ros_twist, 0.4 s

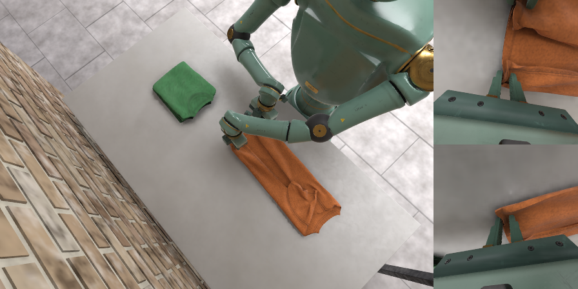R 354 -66 817, 32 8 -95, 7 99 10, 16. L 479 -72 816, 0 7 -100, 11 99 7, 17. Base. Camera 729 196 1979, -16 -26 -95, -74 67 -6

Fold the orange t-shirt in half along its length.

right_twist: {linear: {x: 0.001, y: 0.012, z: 0.001}, angular: {x: -0.01, y: 0.01, z: 0.00}}
right_gripper: {position: 0.012}
left_twist: {linear: {x: 0.001, y: 0.012, z: -0.001}, angular: {x: 0.01, y: -0.01, z: 0.00}}
left_gripper: {position: 0.012}
cmd_vel: {linear: {x: 0.000, y: 0.000}, angular: {z: 0.000}}
